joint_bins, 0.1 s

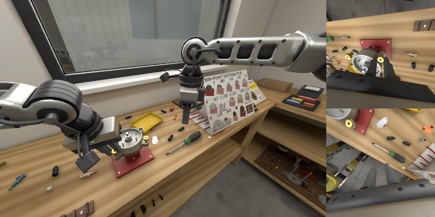R joints 126 48 -111 109 -65 89 -1, 399 -200 188, 0 0 -100, 85 -53 0, 25. L joints 112 34 -101 121 -87 69 -96, 387 51 128, 24 -20 -95, 8 98 -18, 18. Torso joints 377. Base. Head -18 31. Camera 125 -28 414, 82 -26 -51, -31 -95 0

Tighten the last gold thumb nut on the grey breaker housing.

128 128 128 128 128 128 128 57 127 129 129 129 126 129 96 0 128 128 128 128 128 128
